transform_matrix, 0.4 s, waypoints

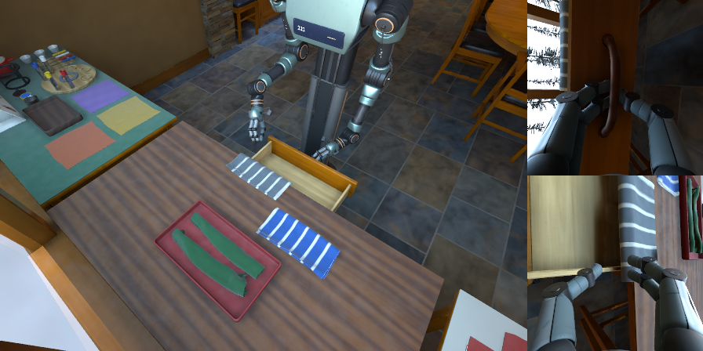R 392 -95 842, 52 44 -73, 81 0 58, 35, tips 0 -27 145, 12 25 146, -12 25 147. L 226 144 690, 85 -38 -38, -41 0 -91, 0, tips 0 9 143, 12 -11 145, -12 -5 144. Base. Camera 1106 500 1724, -49 -38 -78, -62 79 0
right matrix: -0.262 0.813 0.520 0.392 0.897 0.005 0.443 -0.095 0.358 0.583 -0.730 0.842; gripper: 0.035; thumb: 0.000 -0.027 0.145; index: 0.012 0.025 0.146; middle: -0.012 0.025 0.147
left matrix: -0.342 -0.408 0.847 0.226 -0.927 -0.004 -0.376 0.144 0.156 -0.913 -0.377 0.690; gripper: 0.000; thumb: 0.000 0.009 0.143; index: 0.012 -0.011 0.145; middle: -0.012 -0.005 0.144
base: 0.000 0.000 0.000

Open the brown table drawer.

right matrix: -0.262 0.812 0.521 0.391 0.896 0.004 0.444 -0.095 0.358 0.583 -0.729 0.842; thumb: 0.000 -0.027 0.146; middle: -0.012 0.025 0.146
left matrix: -0.342 -0.401 0.850 0.205 -0.928 0.003 -0.373 0.142 0.147 -0.916 -0.373 0.692; thumb: 0.000 -0.011 0.132; index: 0.012 0.010 0.135; middle: -0.012 0.001 0.141
